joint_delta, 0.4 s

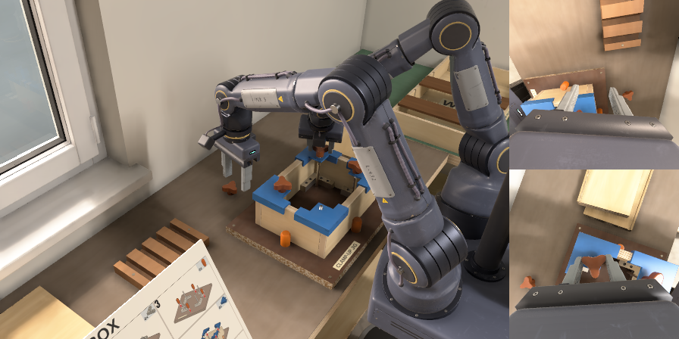R joints -54 43 -31 100 -28 57 110, 456 -95 147, 17 -40 -90, -91 -41 1, 43. L joints -20 31 -17 84 -12 67 87, 516 196 192, 1 0 -100, 97 -22 1, 58. Torso joints 465. Base. Camera -67 907 908, 48 -64 -60, -80 -60 1

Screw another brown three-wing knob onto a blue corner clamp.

R500501500498501502500516 B500500500
